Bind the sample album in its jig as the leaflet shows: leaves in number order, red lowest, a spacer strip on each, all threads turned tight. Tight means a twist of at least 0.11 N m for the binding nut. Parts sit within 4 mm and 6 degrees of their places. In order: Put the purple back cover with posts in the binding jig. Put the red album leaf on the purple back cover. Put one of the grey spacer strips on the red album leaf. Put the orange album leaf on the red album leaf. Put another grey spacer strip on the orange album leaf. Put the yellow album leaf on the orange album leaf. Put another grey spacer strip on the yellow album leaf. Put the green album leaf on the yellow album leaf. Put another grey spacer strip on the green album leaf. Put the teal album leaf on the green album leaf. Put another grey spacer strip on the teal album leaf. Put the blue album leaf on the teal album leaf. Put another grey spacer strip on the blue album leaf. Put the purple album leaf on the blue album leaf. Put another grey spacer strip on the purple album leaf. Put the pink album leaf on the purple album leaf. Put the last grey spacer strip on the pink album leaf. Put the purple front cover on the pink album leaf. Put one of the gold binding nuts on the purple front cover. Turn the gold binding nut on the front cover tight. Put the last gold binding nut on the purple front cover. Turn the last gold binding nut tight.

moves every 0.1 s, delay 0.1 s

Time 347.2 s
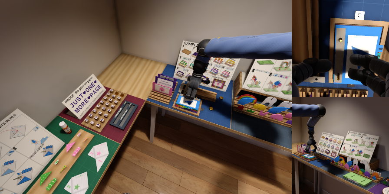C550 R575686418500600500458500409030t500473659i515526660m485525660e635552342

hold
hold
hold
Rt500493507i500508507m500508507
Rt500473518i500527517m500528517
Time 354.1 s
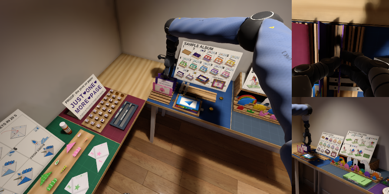C550 R537675456499600499542501591000t500490676i515510677m485509677e588554365

R499456499498500500500e493478501
R500447498e494465499
R504447495500496500500e500458496
R510455491502490500500e514463491
R520465485506481499500
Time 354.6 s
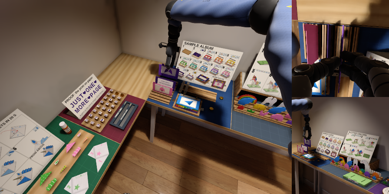C550 R539650455499600499538501593000t500490676i515510677m485509677e593534362

R527474480509473498500
R529480476511469496500
R527484475512468494500
R523488475512469493500
R520491476511470492500
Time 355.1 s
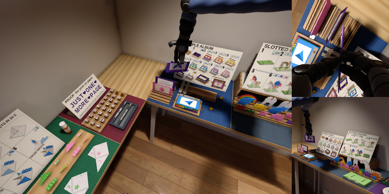C550 R553638444502598519485481597000t500490676i515509677m485509677e619520347

R519494475512470490500
R519496475513470488500
R517498474514472486500
R514499475514473484500e525494478
R512503475514474482500e524503481
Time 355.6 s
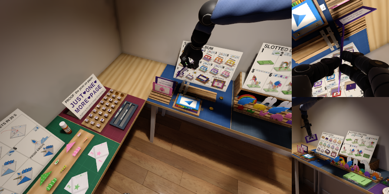C550 R563637432506589546431471566000t500490676i515509677m485509677e637515332

R510505475514474480500e530522482
R510509474514475478500e529530484
R509510475515477476500e522527488
R507511476514480475500e519534492
R504513478513482475500e518540494
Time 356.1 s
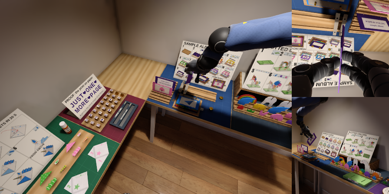C550 R569640419512569571402497520000t500490676i515509677m485509677e650527325

R502516480511484474500e510533498
R501517480510486473500e500521504
R499518481509488473500e488509513
R498521480508490473500e472498525
R498521482507491473500e465498532
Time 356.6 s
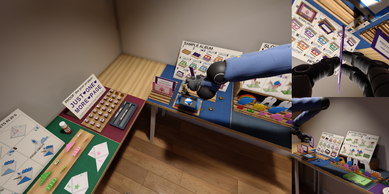C550 R571650409520547586410544496000t500490676i515509677m485509677e646537331

R496519485505493475500e477519522
R495519486503495477500e491539513
R495520487502496478500e496547507
R493521489501497479500e496548505
R491522490500498479500e496550501
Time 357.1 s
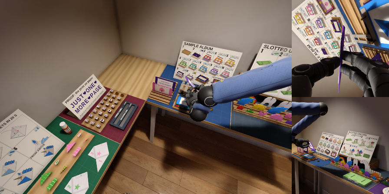C550 R570661402527532591440579490000t500490676i515509677m485509677e644559335

R492522490499498479500e493544503
R490525491497498478500e491546502
R489527491495499477500
R491525492495501479500
R493519494496501484500
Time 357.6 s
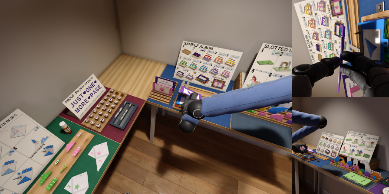C550 R567676397538525589477596482000t500490676i515509677m485509677e642588332

R495512496497500491500
R497504498499499496500
R498499499
hold
R499498499501500500500
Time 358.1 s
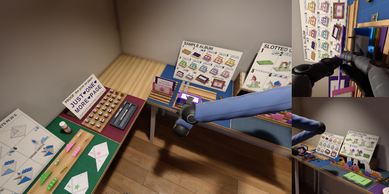C550 R565680396541524588489597479000t500490676i515509677m485509677e640593332

R499499499
hold
R499501501
R500504503
R500505503500500499500
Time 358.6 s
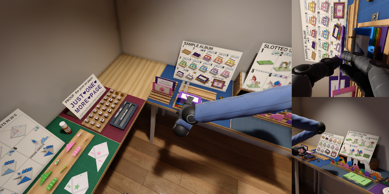C550 R565681396541523588489597480000t500490676i515509677m485509677e639593333

R500505502
R500506500
R500506499
R499506499
R499505500
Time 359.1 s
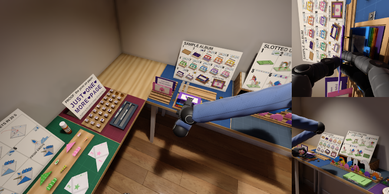C550 R566685397541523588490597480000t500490676i515509677m485509677e637593334

R499504500499500500500
R500501501
R500499502
hold
R498499499
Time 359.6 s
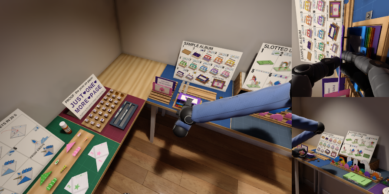C550 R566687398541524588490597479000t500490676i515509677m485509677e636593335

R497499498
R497498497
R498498497
R499500499
R500501500
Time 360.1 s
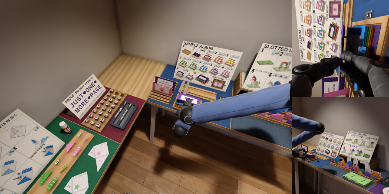C550 R566687398541524588490597479000t500490676i515509677m485509677e636594335

R500501500
R500501501
hold
hold
R499499499t500522488i500483492
